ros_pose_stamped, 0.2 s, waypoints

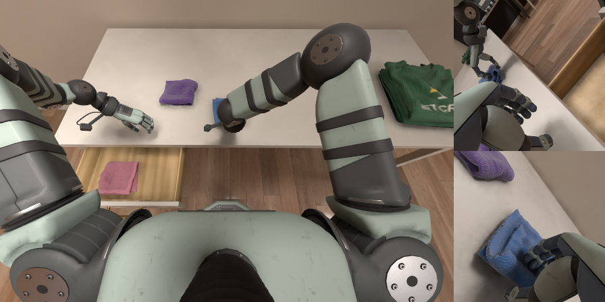R 507 -6 832, 12 0 -99, 99 0 12, 37, tips 12 14 105, 17 64 105, 4 64 105, -11 64 102. L 439 320 863, 0 0 -100, 4 100 0, 34, tips 13 -16 104, 17 -63 105, 4 -63 105, -10 -63 102. Base. Head 0 66. Camera 114 2 1398, 40 0 -91, 0 -100 0
right_pose: {position: {x: 0.5065, y: -0.0057, z: 0.8322}, orientation: {x: 0.704, y: 0.707, z: 0.043, w: 0.042}}
right_gripper: {position: 0.0373}
right_thumb: {thumb_x: 0.0125, thumb_y: 0.0145, thumb_z: 0.1046}
right_index: {index_x: 0.0173, index_y: 0.0643, index_z: 0.1052}
right_middle: {middle_x: 0.0036, middle_y: 0.0645, middle_z: 0.1053}
right_ring: {ring_x: -0.0107, ring_y: 0.0645, ring_z: 0.1023}
left_pose: {position: {x: 0.4390, y: 0.3205, z: 0.8633}, orientation: {x: -0.019, y: -1.000, z: 0.001, w: 0.002}}
left_gripper: {position: 0.0344}
left_thumb: {thumb_x: 0.0126, thumb_y: -0.0160, thumb_z: 0.1042}
left_index: {index_x: 0.0175, index_y: -0.0629, index_z: 0.1051}
left_middle: {middle_x: 0.0039, middle_y: -0.0631, middle_z: 0.1050}
left_ring: {ring_x: -0.0103, ring_y: -0.0632, ring_z: 0.1019}
base: {forward: 0.0000, left: 0.0000, turn_left: 0.000}
head: {pan: -0.001, tilt: 1.150}

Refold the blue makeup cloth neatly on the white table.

right_pose: {position: {x: 0.5056, y: -0.0058, z: 0.8328}, orientation: {x: 0.705, y: 0.707, z: 0.037, w: 0.036}}
right_gripper: {position: 0.0368}
right_thumb: {thumb_x: 0.0123, thumb_y: 0.0147, thumb_z: 0.1046}
right_index: {index_x: 0.0171, index_y: 0.0645, index_z: 0.1055}
right_middle: {middle_x: 0.0036, middle_y: 0.0635, middle_z: 0.1052}
right_ring: {ring_x: -0.0107, ring_y: 0.0647, ring_z: 0.1019}
left_pose: {position: {x: 0.4391, y: 0.3205, z: 0.8633}, orientation: {x: -0.019, y: -1.000, z: 0.001, w: 0.002}}
left_gripper: {position: 0.0343}
left_thumb: {thumb_x: 0.0125, thumb_y: -0.0155, thumb_z: 0.1042}
left_index: {index_x: 0.0175, index_y: -0.0630, index_z: 0.1053}
left_ring: {ring_x: -0.0102, ring_y: -0.0632, ring_z: 0.1019}
base: {forward: 0.0000, left: 0.0002, turn_left: 0.000}
